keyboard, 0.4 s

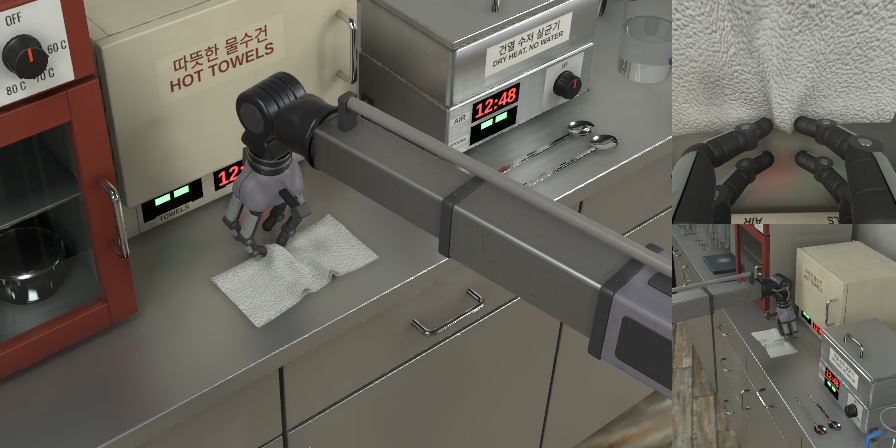R -111 1041 1209, -10 99 12, -80 0 -61, 18, tips 18 -17 145, 18 17 146, -18 18 146, -18 -18 146. Camera 1908, -1 64 76, 100 1 0

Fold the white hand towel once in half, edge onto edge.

> d1 r11 s1 i8 j6 z8 thumb 0 -6 1 index 0 6 1 middle 0 7 2 ring 0 -7 1
